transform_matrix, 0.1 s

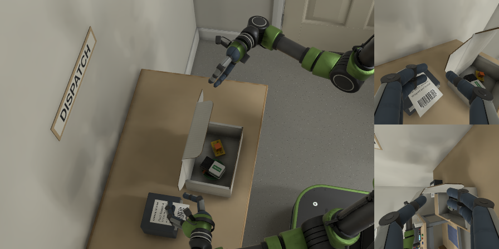R 595 -198 1089, 50 78 -38, 2 -45 -89, 37, tips 0 -28 146, 12 27 146, -12 26 147. L 624 214 1035, 66 -64 -40, -68 -73 3, 34, tips 0 26 146, 12 -25 146, -12 -25 146. Base. Camera 371 653 2437, 18 -44 -88, -97 -21 -9
right matrix: 0.868 0.025 0.497 0.595 -0.435 -0.446 0.782 -0.198 0.241 -0.895 -0.376 1.089; gripper: 0.037; thumb: 0.000 -0.028 0.146; index: 0.012 0.027 0.146; middle: -0.012 0.026 0.147
left matrix: 0.312 -0.684 0.659 0.624 -0.251 -0.729 -0.637 0.214 0.916 0.034 -0.399 1.035; gripper: 0.034; thumb: 0.000 0.026 0.146; index: 0.012 -0.025 0.146; middle: -0.012 -0.025 0.146
base: 0.000 0.000 0.000

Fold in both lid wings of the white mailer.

right matrix: 0.767 0.307 0.564 0.608 -0.268 -0.645 0.715 -0.215 0.583 -0.700 -0.413 1.072; gripper: 0.033; thumb: 0.000 -0.026 0.145; index: 0.012 0.026 0.146; middle: -0.012 0.025 0.147
left matrix: 0.260 -0.715 0.650 0.628 -0.268 -0.700 -0.662 0.210 0.928 -0.002 -0.373 1.037
